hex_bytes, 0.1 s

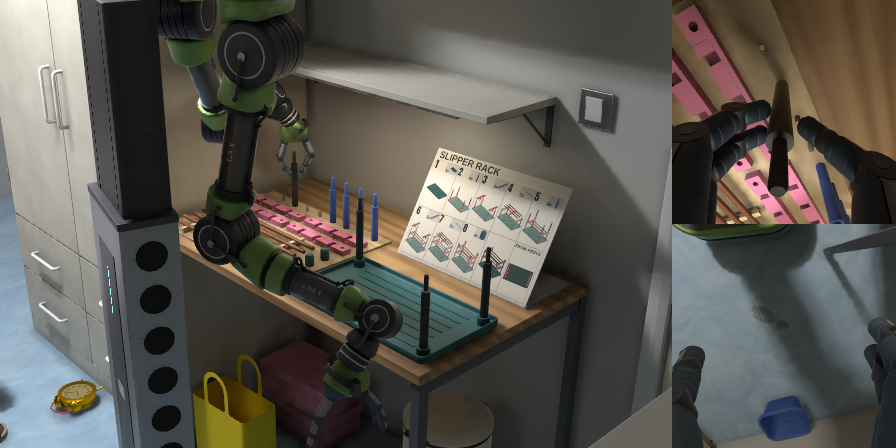R 18 1028 1408, 0 100 0, 89 0 45, 126, tips 0 -75 146, 12 74 147, -12 74 147. L -122 882 2487, 0 100 0, 98 0 20, 21, tips 0 20 145, 12 -19 146, -12 -19 147. Base. Camera 1007, 0 39 92, 100 0 0

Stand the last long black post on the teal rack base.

800800800800800800000800800800800800800800800800801800804800800800E4B8007EE7FF8008147FF8008147FF800800800
